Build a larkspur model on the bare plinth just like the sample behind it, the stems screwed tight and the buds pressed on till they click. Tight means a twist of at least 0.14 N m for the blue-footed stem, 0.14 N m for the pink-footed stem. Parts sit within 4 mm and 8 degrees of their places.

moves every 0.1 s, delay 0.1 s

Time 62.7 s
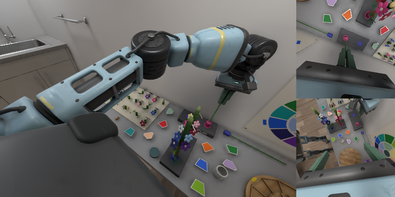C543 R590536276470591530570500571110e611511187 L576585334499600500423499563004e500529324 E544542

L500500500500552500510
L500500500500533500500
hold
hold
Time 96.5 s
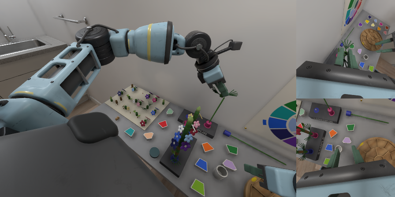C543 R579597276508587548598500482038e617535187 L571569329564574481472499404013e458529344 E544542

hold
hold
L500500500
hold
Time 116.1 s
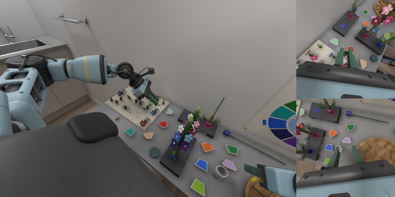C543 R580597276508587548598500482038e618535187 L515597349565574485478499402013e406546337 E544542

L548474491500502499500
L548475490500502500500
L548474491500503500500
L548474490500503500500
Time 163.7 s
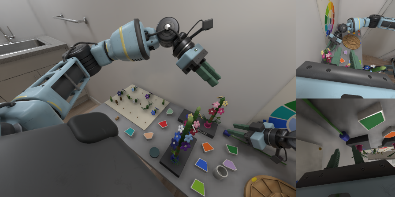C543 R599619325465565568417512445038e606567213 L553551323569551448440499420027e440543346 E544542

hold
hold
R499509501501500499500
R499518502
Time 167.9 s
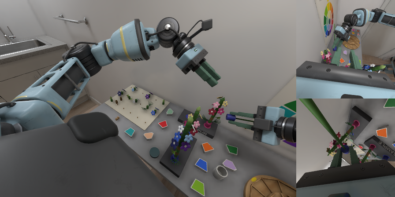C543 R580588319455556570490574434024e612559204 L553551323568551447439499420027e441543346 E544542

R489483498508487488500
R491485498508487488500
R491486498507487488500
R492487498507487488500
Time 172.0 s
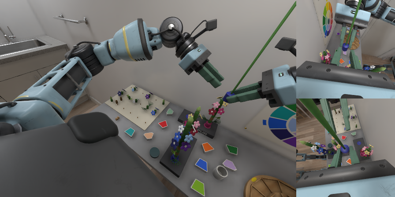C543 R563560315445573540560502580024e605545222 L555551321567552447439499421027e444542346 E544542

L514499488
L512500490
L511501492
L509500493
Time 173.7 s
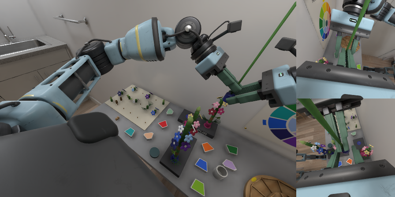C543 R563560315445573540561502580042e604545222 L564551314566554448439498421004e453540346 E544542

hold
hold
R504494496e503493496
R509487492
R514481487
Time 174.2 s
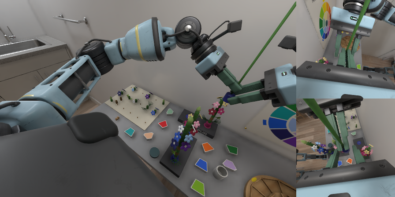C543 R565557314445573540561502580042e606543220 L564551314566554448439498421004e453540346 E544542

R516480480
R514487467
R511495455 L500501501
R509499449 L499509504500498500500
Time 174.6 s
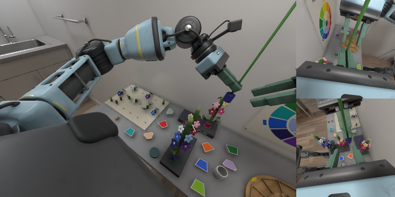C543 R571551300445573541561501579042e612542209 L564551314566554448439498421004e453540346 E544542

R508500449 L497519510500496500500
R506500454 L494530516500495499500e485511501
R505501461 L493537520500494499500
R504501471 L493542522500493499500
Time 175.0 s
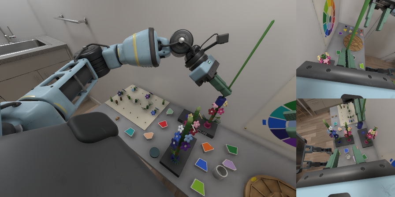C542 R574551281446573541561501579042e617545191 L562563320570553453445499417004e447546346 E544542

R503502481 L493545522499493499500
R501500491 L492544523499493499500
L492544523500492499500
L492543523500492499500
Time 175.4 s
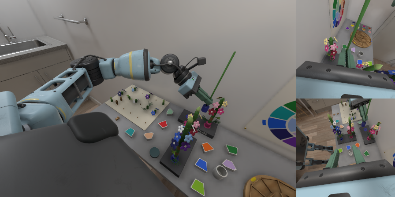C543 R575551275445573541561501579042e618546186 L559582329576551460454499411004e440555346 E544542

L492543522500493500500e490514498
L493539520500494500500
L495532517500494499500
L496522512500496499500
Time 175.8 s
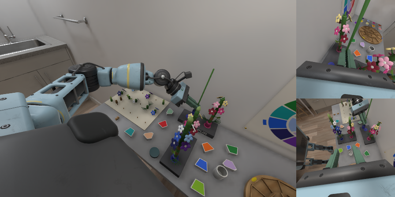C543 R575551275445573541561501580042e618545186 L556597337579551467462499408004e437559345 E544542

L497515507500497500500
L499507504
hold
hold
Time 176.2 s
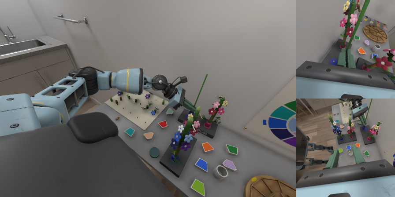C543 R575551275445573540561501580042e618545186 L555603340581551470465499406004e435563344 E544542

hold
hold
L502505506
L505511513
L507515517
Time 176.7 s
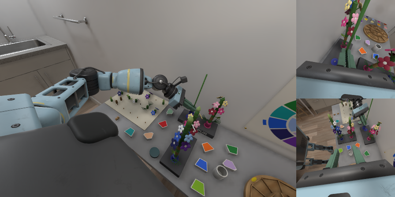C542 R575551275445573540561501580042e618545186 L556605342581551469465499406004e437564344 E544542

L506515517
L504512512
L502510506
L501508502
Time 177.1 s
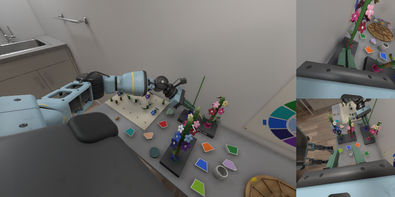C543 R575551275445573540561501580042e618545186 L558610347581551469465499406004e441568343 E544542

L500508501
L500508501
L500507500
L500504500
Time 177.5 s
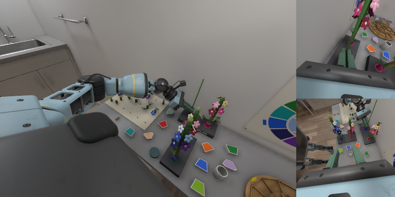C543 R575551275445573540561501580042e618545186 L558614348581550469465499406004e441570342 E544542

hold
hold
L500502500500500500514
hold
hold
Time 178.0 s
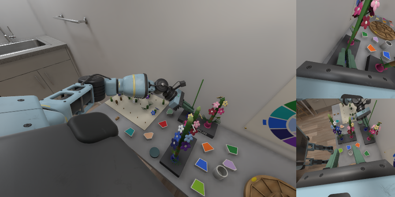C543 R575551275445573540561501580042e618545186 L558614348581551470465499406018e441570342 E544542

hold
hold
hold
L493495502
L485490505500501500506
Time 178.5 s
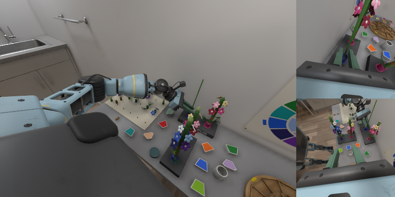C543 R575551275445573540561501580042e618545186 L557613348581551469465499406018e440570342 E544542

L479483508501502501500
L478478508503505504500
L486474505507508507500
L494474500509511509500
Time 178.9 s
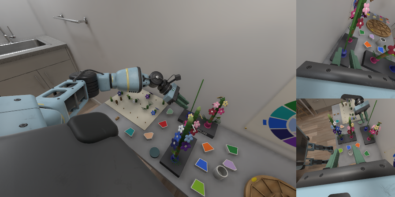C543 R575551275445573541561501580042e618545186 L549604351576556467459502409024e435563344 E544542

L499474498510513511500
L499474499510513511500e520473506
L499473500510513511500
L498473499510513511500
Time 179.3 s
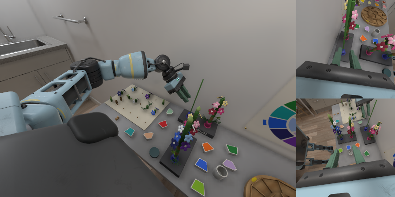C543 R575551275445573540561501580042e618545186 L548593351559572463441507419024e443552346 E544542

L498473499511513511500
L498473500510513511500
L499472500510513511500
L499473500510513511500
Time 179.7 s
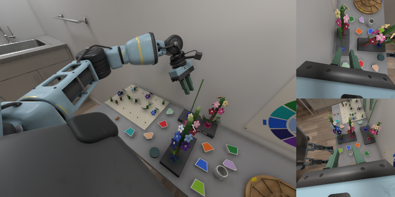C543 R575551275445573540561501580042e618545186 L547582351541584465427507432024e450545346 E544542

L498473501510513510500
L498472501510513510500
L498472501511513511500
L500474500511513511500
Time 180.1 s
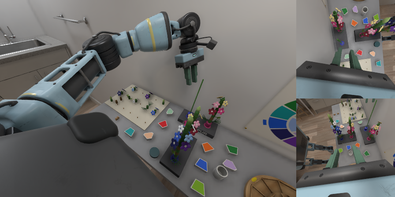C543 R575551275445573540561501580042e618545186 L546569351518595474413503451024e464532343 E544542

L504478499511513509500
L510483498512513508500
L516491497513512507500
L520496495512512505500
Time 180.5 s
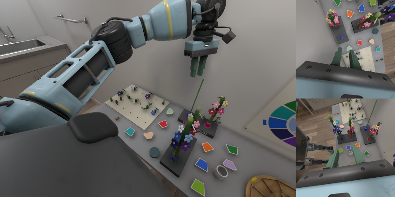C543 R575551275445573540561501580042e618545186 L550561351503599489405499469024e476524338 E544542

L517499495510510503500
L512499497507507502500
L506500499
hold
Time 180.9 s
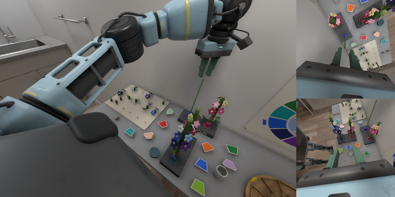C542 R575551275445573540561501580042e618545186 L556561349498600499402498480024e483522334 E544542

hold
hold
L500508500500500500494
L501516499
L501521500
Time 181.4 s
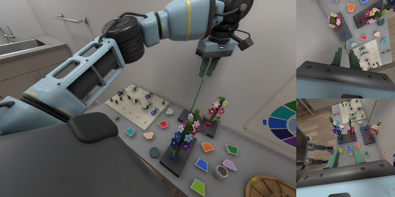C542 R575551275445573541561501580042e618545186 L556562349499600499402498480018e483523334 E544542

L500521500
L500518500
L500513500e498503502
L500507500
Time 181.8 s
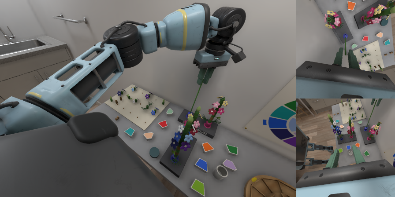C543 R575551275445573540561501580042e618545186 L556571349498600499402498480018e481527336 E544542

hold
hold
L500499500500500500482
hold
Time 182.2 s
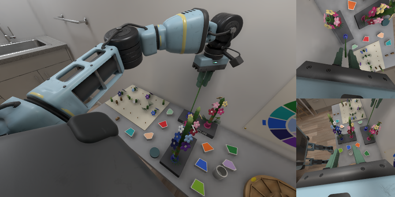C543 R575552276445573540561501580042e618546186 L556573349498600499402498480018e481528336 E544542

hold
hold
hold
hold
hold
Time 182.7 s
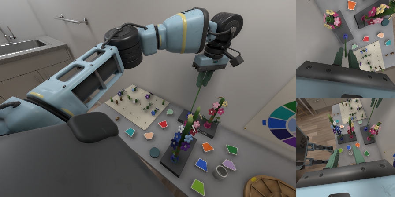C543 R575552276445573540561501580042e618546186 L556573349498600499402498480013e481528336 E544542

hold
L500500500500503500500
L500500500500520500500
L500500500500538500500
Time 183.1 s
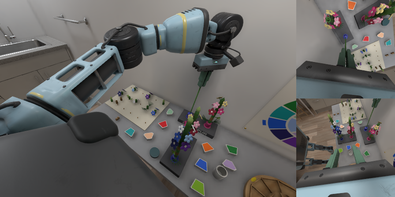C543 R575552276445573540561501580042e618546186 L556573349499600499401498485004e481528336 E544542

L500500500500546500500
L500500500500548500500
L500500500500549500500
L500500500500548500500
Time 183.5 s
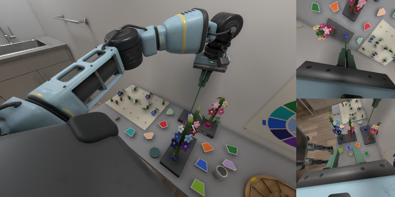C543 R575552276445573540561501580042e618546186 L556573349499600500414499551004e481529336 E544542

L500500500500548500500
L500500500500545500510
L500500500500528500500
L500500500500510500500
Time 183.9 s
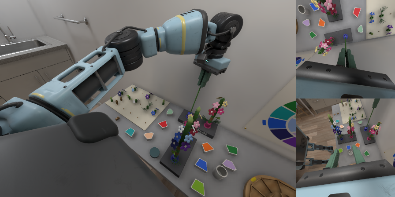C543 R575552276445573540561501580042e618546186 L556573349499600500464500593014e482530337 E544542

hold
L500500500500496500500
L500500500500480500500
L500500500500462500500e499495500
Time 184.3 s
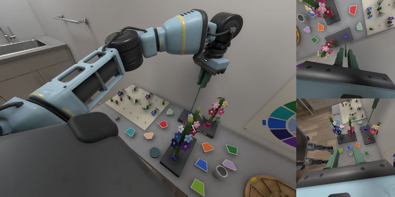C543 R575552276445573540561501580042e618546186 L556573349499600500462500593014e482530337 E544542

L500500500500453500500
L500500500500452500500
L501499500500452500500
L500500500500452500500
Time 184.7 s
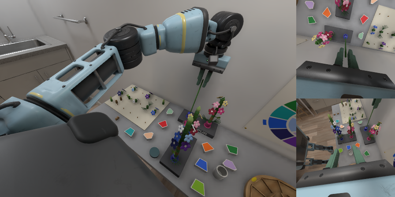C543 R575551275445573541561501580042e618545186 L556572349499600500417499556014e481528336 E544542

L500500500500452500500
L500500500500455500500
L500500500500472500500
L500501500500490500500
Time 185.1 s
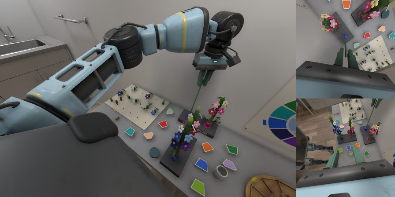C543 R575551275445573540561501580042e618545186 L556572349498600499401498483014e481528336 E544542

hold
L500500500500500500486
hold
hold
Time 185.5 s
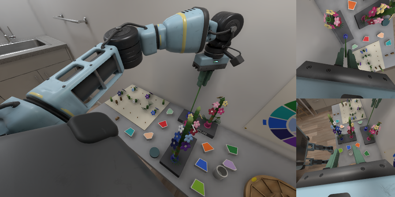C543 R575551275445573540561501580042e618545186 L556573349498600499402498479005e481528336 E544542

hold
L500500500500504500500
L500500500500521500500
L500500500500538500500
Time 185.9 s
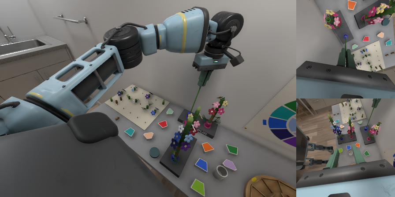C543 R575551275445573540561501580042e618545186 L556573349499600500401499485004e481528336 E544542

L500500500500546500500
L500500500500548500500
L500500500500548500500e499498501
L500500500500548500500
